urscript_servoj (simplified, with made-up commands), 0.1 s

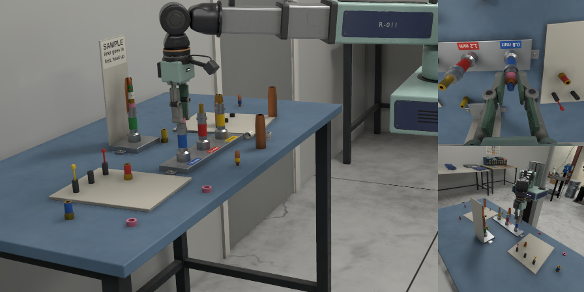R joints -33 95 90 120 0 -95 34, 609 366 967, 0 0 -100, 2 100 0, 20. Torso joints 651. Camera -205 1782 1388, 43 -85 -29, -90 -44 -5
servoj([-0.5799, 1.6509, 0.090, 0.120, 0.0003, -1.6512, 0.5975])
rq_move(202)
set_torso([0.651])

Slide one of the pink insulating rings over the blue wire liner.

servoj([-0.5799, 1.6495, 0.090, 0.120, 0.0003, -1.6499, 0.5975])
rq_move(168)
